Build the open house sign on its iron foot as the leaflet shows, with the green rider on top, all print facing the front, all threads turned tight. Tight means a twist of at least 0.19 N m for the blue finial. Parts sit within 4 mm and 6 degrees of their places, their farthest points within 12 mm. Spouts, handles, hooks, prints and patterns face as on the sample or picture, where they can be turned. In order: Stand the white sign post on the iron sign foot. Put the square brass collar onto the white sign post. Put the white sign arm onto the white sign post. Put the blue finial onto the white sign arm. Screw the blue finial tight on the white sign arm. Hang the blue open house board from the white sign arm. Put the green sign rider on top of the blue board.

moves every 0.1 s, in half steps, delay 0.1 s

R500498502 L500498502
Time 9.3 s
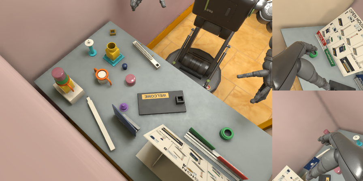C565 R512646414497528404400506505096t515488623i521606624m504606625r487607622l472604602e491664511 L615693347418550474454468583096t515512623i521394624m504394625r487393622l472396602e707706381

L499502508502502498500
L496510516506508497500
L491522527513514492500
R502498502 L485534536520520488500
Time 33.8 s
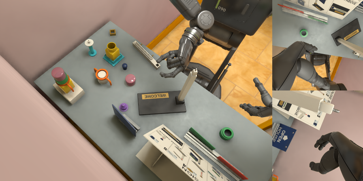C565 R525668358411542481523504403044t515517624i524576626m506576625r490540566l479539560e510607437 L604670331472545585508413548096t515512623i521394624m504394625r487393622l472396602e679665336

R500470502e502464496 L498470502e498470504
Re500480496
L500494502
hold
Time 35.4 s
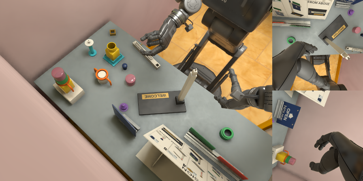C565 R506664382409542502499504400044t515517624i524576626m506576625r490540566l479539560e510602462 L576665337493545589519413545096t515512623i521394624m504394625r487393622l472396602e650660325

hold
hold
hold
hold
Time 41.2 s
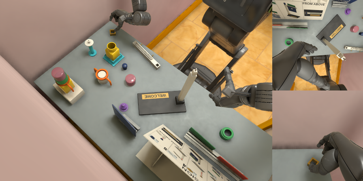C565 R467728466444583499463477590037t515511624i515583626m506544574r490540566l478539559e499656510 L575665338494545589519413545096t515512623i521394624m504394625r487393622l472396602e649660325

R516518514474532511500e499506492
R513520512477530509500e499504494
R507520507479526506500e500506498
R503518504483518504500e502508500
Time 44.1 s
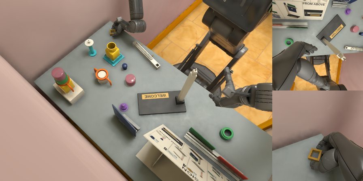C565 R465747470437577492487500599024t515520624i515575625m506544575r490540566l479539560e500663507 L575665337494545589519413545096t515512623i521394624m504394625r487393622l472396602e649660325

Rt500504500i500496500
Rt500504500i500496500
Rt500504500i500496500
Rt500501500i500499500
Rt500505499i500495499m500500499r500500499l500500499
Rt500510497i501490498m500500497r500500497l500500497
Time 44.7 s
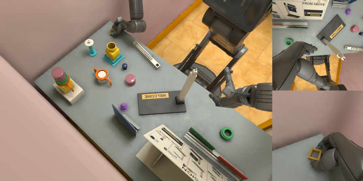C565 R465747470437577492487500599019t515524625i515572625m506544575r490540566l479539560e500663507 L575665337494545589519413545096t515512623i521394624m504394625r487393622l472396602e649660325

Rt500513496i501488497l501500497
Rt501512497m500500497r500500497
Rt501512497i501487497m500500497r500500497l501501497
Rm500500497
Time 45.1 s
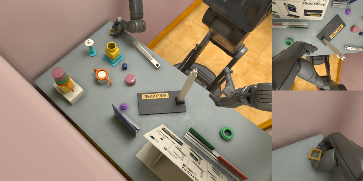C565 R465747470437577492487500599017t515525624i515570625m506544571r490540563l479539557e500663506 L575665338494545589519413545096t515512623i521394624m504394625r487393622l472396602e649660325

Rm500500497r500500497l500500498
Rm500500497r500500497l500500498
hold
R502488500m500500497r500501498l500501498
R504472499500496500500
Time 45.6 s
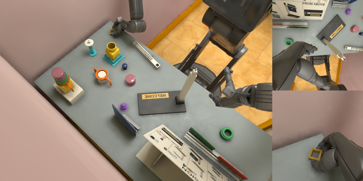C565 R465747470437577492487500599017t515525624i515570625m506544566r490540558l479540553e500663507 L575665337494545589519413545096t515512623i521394624m504394625r487393622l472396602e649660325

R512448487498486502500m500500497r500501498
R524424469498476500500
R539416448498468500500m500501498r499501499l500501499
R549422431500464500500
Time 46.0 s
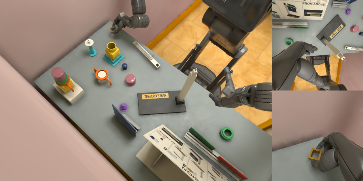C565 R469734464439577482473501596017t515525624i515570625m507544563r490541557l478541552e500658511 L575665338494545589520413545096t515512623i521394624m504394625r487393622l472396602e649660325

R556436422500462500500e491480479
R559442417498464500500r500502499e488482466
R561448415498464498500e487482460
R561450415498464498500
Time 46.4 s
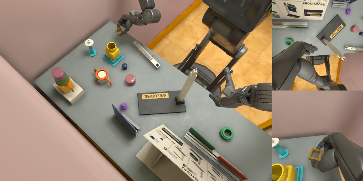C565 R478724450444577469453501588017t515525624i515570625m506545562r490543556l478542551e498655508 L575665337494545589519413545096t515512623i521394624m504394625r487393622l472396602e649661325

R563452415498464498500
R563450417498464500500
R563448417496462500500e489464438
R560446419496462498500e491456440
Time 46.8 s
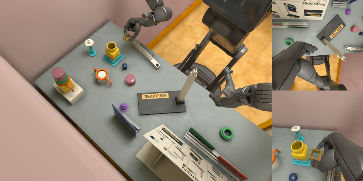C565 R491715433454577456433503574017t515525624i515570625m506545562r490543556l478542551e496652498 L575665337494545589520413545096t515512623i521394624m504394625r487393622l472396602e649660325

R558442419496464498500e495460441
R560440421498464498500e499468445
R560438425498466500500e499454443
R562436425498466500500e503440440
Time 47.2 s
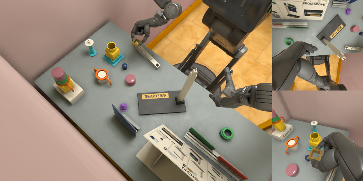C565 R505702414469577444415505553017t515525624i515570625m506545562r490543556l478542551e495642484 L575665337494545589519413545096t515512623i521394624m504394625r487393622l472396602e649660325

R559434427498468500500e510440439
R561434427498470500500
R561430429498474500500
R563434431500476500500
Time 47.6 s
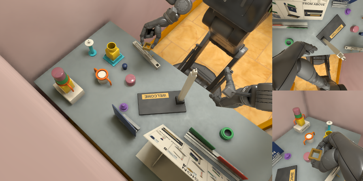C565 R517690399481576438406505535017t515525624i514570625m506545562r490543556l478542551e497632472 L575665337494545589520413545096t515512623i521394624m504394625r487393622l472396602e649660325

R563432429500478502500
R563434429500480502500
R563434429498482502500
R565434429498484504500
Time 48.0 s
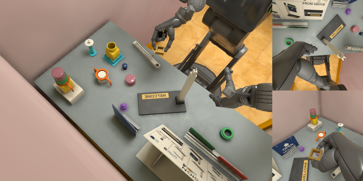C565 R528679387488577437403504523017t515525624i514570625m506545562r490543556l478542551e501627462 L575665337494545589520413545096t515512623i521394624m504394625r487393622l472396602e649660325

R567434428500484504500e548442433
R567436428500484504500e558432439
R569440428500484504500e559440443
R569446428500482504500
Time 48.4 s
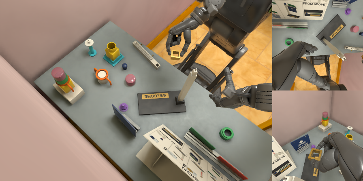C565 R541667372493576436401502513017t515525624i514570625m506545562r490543556l478542551e510616449 L575665337494545589520413545096t515512623i521394624m504394625r487393622l472396602e649660325

R565454431500482504500
R556470440500480504500
R542490457500482504500
R525508475498484502500
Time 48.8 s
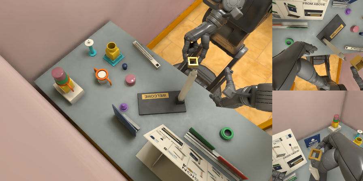C565 R555659357500576436400499499017t515525624i514570625m506545562r490543556l478542551e521611437 L575665337494545589520413545096t515512623i521394624m504394625r487393622l472396602e649661325

R511514489498490500500
R504510500
R501502504500498500500
hold
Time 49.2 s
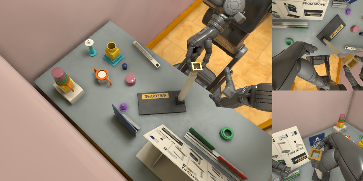C565 R556662355503576435400499494017t515525624i514570625m506545562r490543556l478542551e521612436 L575665337494545589520413545096t515512623i521394624m504394625r487393622l472396602e649661325

hold
hold
hold
R498496504
R497496506
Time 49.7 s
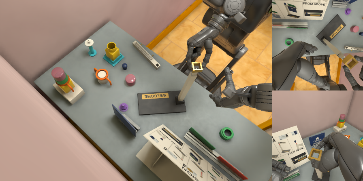C565 R556662355503576435400498494017t515525624i514570625m506545562r490543556l478542551e521612436 L575665337494545589520413545096t515512623i521394624m504394625r487393622l472396602e649661325

hold
hold
hold
R501506504
R501514504
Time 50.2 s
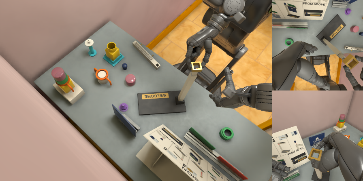C565 R556662356503576435400498494017t515525624i514570625m506545562r490543556l478542551e521612437 L575665337494545589520413545096t515512623i521394624m504394625r487393622l472396602e649661325

R503528506
R505536507
R507538507
R505530507
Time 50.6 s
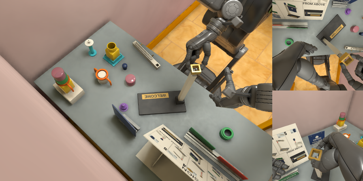C565 R557669356503576435400498494017t515525624i514570625m506545562r490543556l478542551e521616435 L575665337494545589520413545096t515512623i521394624m504394625r487393622l472396602e649661325

R503516506
R501506504
hold
hold
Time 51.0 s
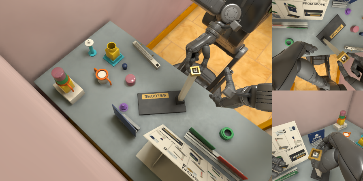C565 R557671356503576435400498494017t515525624i514570625m506545562r490543556l478542551e521617434 L575665337494545589520413545096t515512623i521394624m504394625r487393622l472396602e649661325

hold
R498496502507498493500
R496498498514498486500
R493498495520500482500
R492498497520500482500
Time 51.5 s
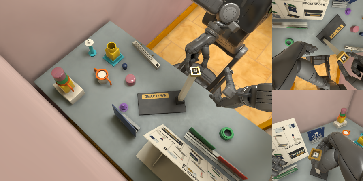C565 R557672356508580440400505493017t515525624i514570625m506545562r490543556l478542551e520617435 L575665337494545589520413545096t515512623i521394624m504394625r487393622l472396602e649661325

R494496497516500486500
R496498500511500489500
R500502502507500495500
R500506504
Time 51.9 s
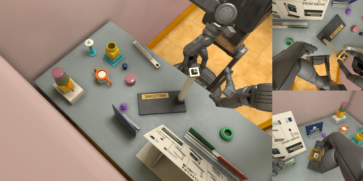C565 R556672355515585449401514495017t515525624i514570625m506545562r490543556l478542551e519618436 L575665337494545589520413545096t515512623i521394624m504394625r487393622l472396602e649661325

R499506506
R499502508
hold
R499498508
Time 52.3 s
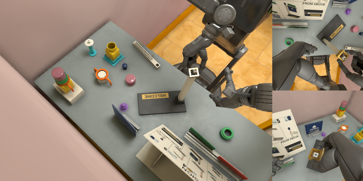C565 R556673356515585449401515495017t515525624i515570625m506545562r490543556l478542551e519619436 L575665337494545589520413545096t515512623i521394624m504394625r487393622l472396602e649661325

R501502508491500507500
R503506508484500514500
R505510509475500521500
R505510509473500523500
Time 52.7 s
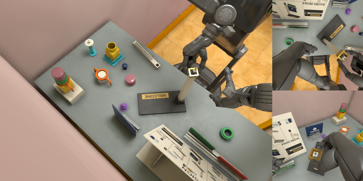C565 R556674356509581442400506494017t515525624i515570625m506545562r490543556l478542551e519619435 L575665337494545589520413545096t515512623i521394624m504394625r487393622l472396602e649661325

R505508507480500516500
Rt498512498i502487497
hold
hold
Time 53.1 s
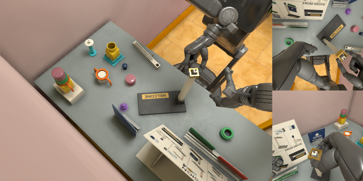C565 R557675357503575434400499493017t517526624i515570625m506545562r490543556l478542551e520619434 L575665337494545589520413545096t515512623i521394624m504394625r487393622l472396602e649661325

R500496502
R501490504
R504482502
R504476502
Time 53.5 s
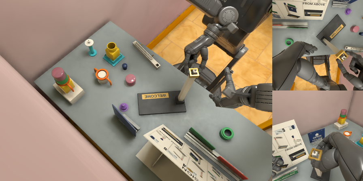C565 R557674357503576435400499493017t514525624i515570625m506545562r490543556l478542551e520619434 L575665337494545589520413545096t515512623i521394624m504394625r487393622l472396602e649661325

R504480502
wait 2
R500496504
hold
R498496502504500497500
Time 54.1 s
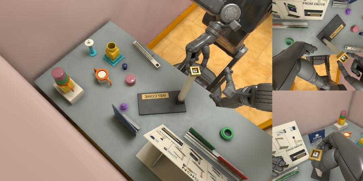C565 R557671357503576435400499493017t513525624i515570625m506545562r490543556l478542551e521617434 L575665337494545589520413545096t515512623i521394624m504394625r487393622l472396602e649661325

R496498500512502487500
R492498497517502480500t502512497
R491500495519502478500
R493498495517502480500
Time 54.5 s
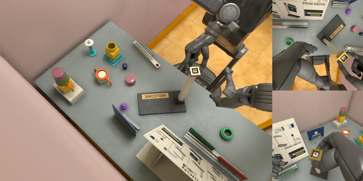C565 R557672356510580441400508495017t513525624i515570625m506545562r490543556l478542551e519618436 L575665337494545589520413545096t515512623i521394624m504394625r487393622l472396602e649661325

R496498498514502484500
R498500502509502489500
R500506504
R500506504
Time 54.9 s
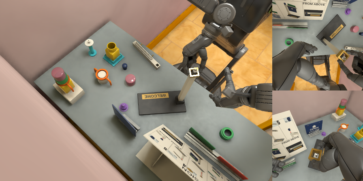C565 R556672355517584448402518497017t513525624i515570625m506545562r490543556l478542551e518619436 L575665337494545589520413545096t515512623i521394624m504394625r487393622l472396602e649661325

R501502506
R501500508
Rt503512497
R501500508496500503500
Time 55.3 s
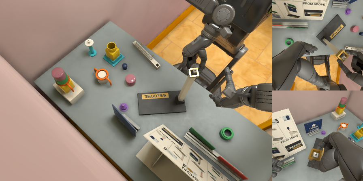C565 R556673356517584448402518497017t513525624i515570625m506545562r490543556l478542551e518620436 L575665337494545589520413545096t515512623i521394624m504394625r487393622l472396602e649661325

R503502508489500511500
R505508509480500518500
R505512509473500523500
R503510506475500521500
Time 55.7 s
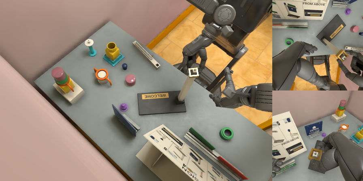C565 R556675356511580441401510496017t515525624i515570625m506545562r490543556l478542551e519620435 L575665337494545589520413545096t515512623i521394624m504394625r487393622l472396602e649661325

hold
R500498504
hold
hold
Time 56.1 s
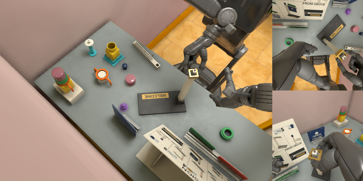C565 R557676356505575434400502495017t515525624i515570625m506545562r490543556l478542551e520620434 L575665337494545589520413545096t515512623i521394624m504394625r487393622l472396602e649661325

R500508504
R500520502
R502538502
R500548502
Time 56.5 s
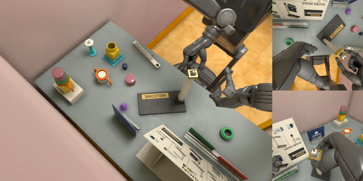C565 R556678357505575434400502495017t515525624i515570625m506545562r490543556l478542551e520621434 L575665337494545589520413545096t515512623i521394624m504394625r487393622l472396602e649661325

R500568504
R500580504
R501590504
R500592502
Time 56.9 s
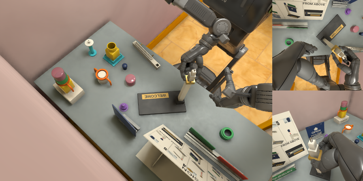C565 R556693356505575434400502495017t515525624i515570625m506545562r490543556l478542551e520631430 L575665337494545589520413545096t515512623i521394624m504394625r487393622l472396602e649661325

R500592502
R500590502e501580492
R500588502e498592500
R500592504e501598504
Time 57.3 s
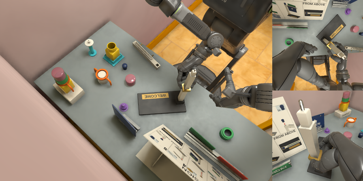C565 R556711356505575434400503495017t515525624i515570625m506545562r490543556l478542551e521646428 L575665337494545589520413545096t515512623i521394624m504394625r487393622l472396602e649661325

R500592504e507588505
R500588502e511584507
R500572502e511570509
R500552504e509556511
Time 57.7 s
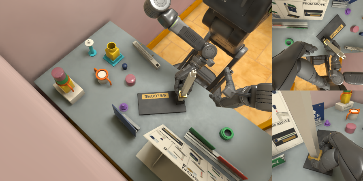C565 R556727356505575434400503495017t515525624i515570625m506545562r490543556l478542551e522659429 L575665337494545589520413545096t515512623i521394624m504394625r487393622l472396602e649660325

R500534504e505536509
R500524504
R500510502
hold
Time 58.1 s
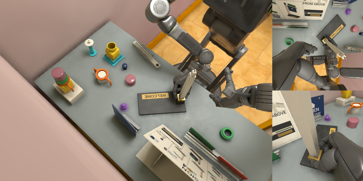C565 R556736356505575434400502495017t515525624i515570625m506545562r490543556l478542551e523668431 L575665337494545589520413545096t515512623i521394624m504394625r487393622l472396602e649660325

Rt500513497
hold
hold
Rt501506499i501494499
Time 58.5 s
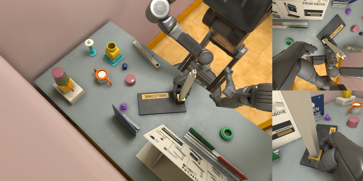C565 R556736356505575434400502495017t514525624i515570625m506545562r490543556l478542551e523668430 L575665337494545589520413545096t515512623i521394624m504394625r487393622l472396602e649660325

R500496504t501500500i500499500
Rt501499500i500501500
R500496504t501499500i500502500
R499492510t500498500i500502500
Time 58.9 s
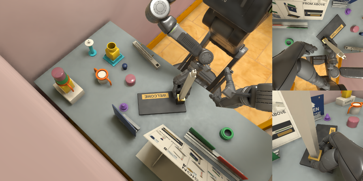C565 R556736356505575434400502495020t514523624i515571625m506545562r490543556l478542551e523667431 L575665337494545589520413545096t515512623i521394624m504394625r487393622l472396602e649660325

R500486520t500498500i500503500
R497476538t500491500i500508500m500499504r500498504l500499503
R498470550t500489500i500510500m500499506
R496470552i500507500m500500507r500498507l501498506
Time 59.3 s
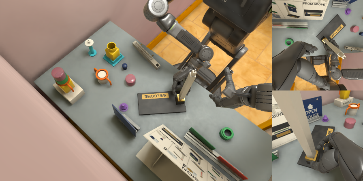C565 R556733361505575434400502495028t515518625i515578625m506544565r490542558l478541553e521666432 L575665337494545589520413545096t515512623i521394624m504394625r487393622l472396602e649660325

R496474546m500500506r500500504l500499503
R499484528m500500506r500500504l500500503
R501494512l500500502
Rr500500502
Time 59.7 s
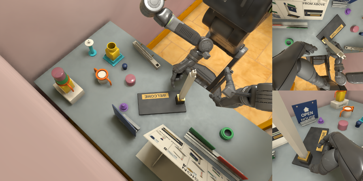C565 R555729368505575434400502495037t514511624i515582625m506544573r490541564l478540558e517663435 L575665337494545589520413545096t515512623i521394624m504394625r487393622l472396602e649660325

Rr500500502
Rl501500501
Rt500499500i501502501m500500501
Rt500494501i502508502m499501512
Rt500486501i505515501m498511533r500499500
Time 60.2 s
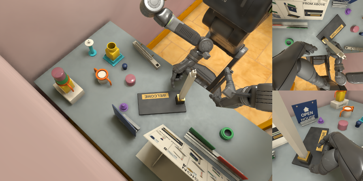C565 R555729368505575434400502495041t514509625i516586626m506543577r490541566l479540559e517664436 L575665337494545589520413545096t515512623i521394624m504394625r487393622l472396602e649660325

Rt501481499i506515499m499541546
Rt501484497i507514497m501554537
Rm502549517l500499501
Ri502505499m501527502
